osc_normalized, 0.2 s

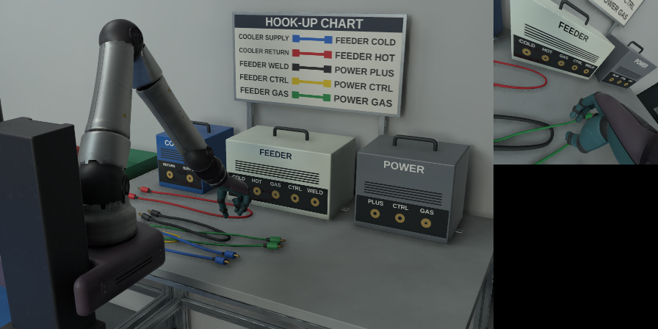R 543 -14 918, 10 11 -99, 89 -46 4, 25, tips 15 27 125, 24 67 125, 6 66 125, -10 40 66, -21 39 60. Base. Camera -722 -812 1547, 82 48 -31, 50 -86 -2

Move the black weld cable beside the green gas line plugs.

[-0.037, 0.099, -0.084, 0.010, -0.017, 0.282, 0.49, 0.000, 0.000, 0.000, 0.000, 0.000, 0.000, 0.000, 0.000, 0.000, 0.000, 0.000, 0.000, 0.000, 0.000, 0.000, 0.000, 0.000, 0.000]
